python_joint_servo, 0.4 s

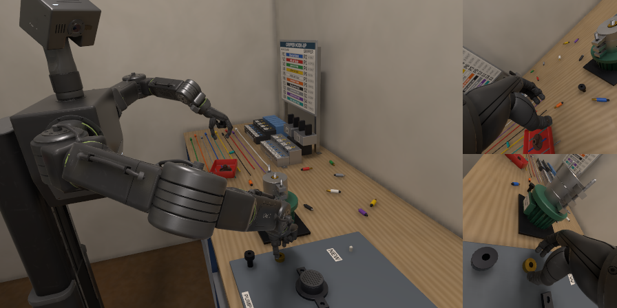R joints 89 50 -123 99 91 -19 -11, 506 -176 48, 0 0 -100, 57 82 0, 37, tips 12 14 105, 20 65 105, 5 64 105, -8 34 55, -18 32 50. L joints 107 78 -107 133 60 -67 62, 452 272 240, 0 0 -100, -100 0 0, 32, tips 12 -17 104, 20 -61 105, 5 -62 105, -8 -34 56, -18 -33 50. Torso joints 832. Base. Camera 285 -818 604, 17 91 -37, 97 -22 -9
right.servo_j([1.548, 0.878, -2.152, 1.723, 1.592, -0.339, -0.192])
right.gripper.move(0.037)
right.move_thumb(0.012, 0.014, 0.105)
right.move_index(0.020, 0.065, 0.105)
right.move_middle(0.005, 0.064, 0.105)
right.move_ring(-0.008, 0.034, 0.055)
right.move_little(-0.018, 0.032, 0.050)
left.servo_j([1.871, 1.360, -1.872, 2.324, 1.048, -1.176, 1.087])
left.gripper.move(0.032)
left.move_thumb(0.012, -0.017, 0.104)
left.move_index(0.020, -0.061, 0.105)
left.move_middle(0.005, -0.062, 0.105)
left.move_ring(-0.008, -0.034, 0.056)
left.move_little(-0.018, -0.033, 0.050)
torso.move(0.832)
base.move(0.000, 0.000, 0.000)

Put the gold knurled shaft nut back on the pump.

right.servo_j([1.542, 0.873, -2.153, 1.719, 1.589, -0.334, -0.196])
right.gripper.move(0.038)
right.move_index(0.020, 0.064, 0.106)
left.move_thumb(0.013, -0.017, 0.104)
left.move_little(-0.018, -0.033, 0.049)
